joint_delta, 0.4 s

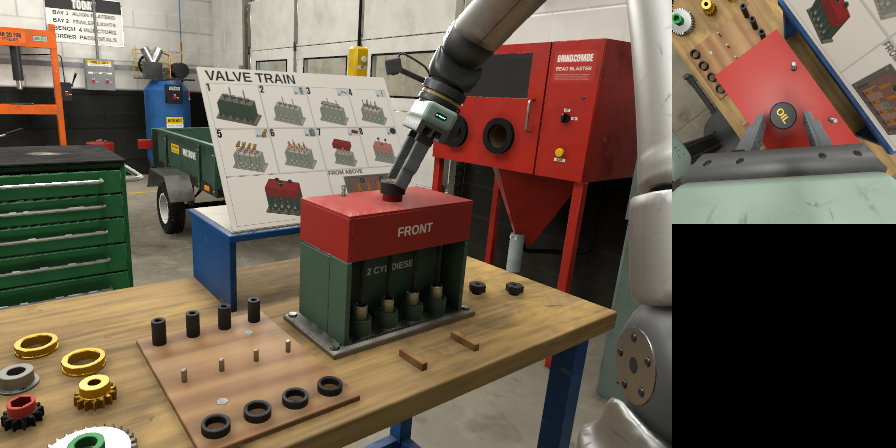R joints 39 19 15 94 21 65 -92, 537 -155 239, 21 34 -91, 85 -52 1, 54. Torso joints 460. Base. Camera -55 367 366, 80 -54 -26, -55 -83 4

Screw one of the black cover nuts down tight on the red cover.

R527557473379433580443497 B500500500
